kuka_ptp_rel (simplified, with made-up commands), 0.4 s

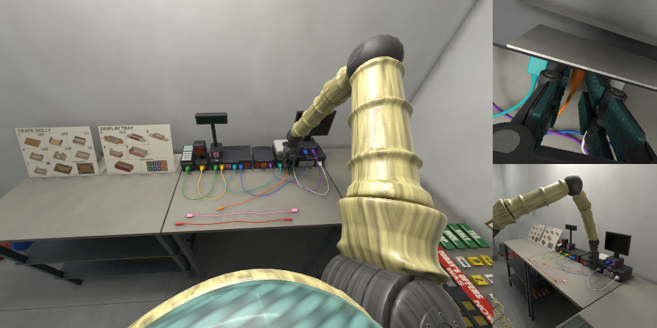R joints 127 38 -8 91 -32 -29 16, 698 -622 48, 5 -2 -100, -41 -91 0, 21. Torso joints 727. Base. Head -27 42. Camera 125 -40 762, 66 -34 -67, -46 -89 0

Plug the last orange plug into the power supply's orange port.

PTP_REL {A1 1.36, A2 -0.30, A3 -0.95, A4 1.51, A5 -0.12, A6 0.43, A7 0.28}
GRIP(21.8)
SET_base({forward -0.3, left 0.0, turn_left -0.04})
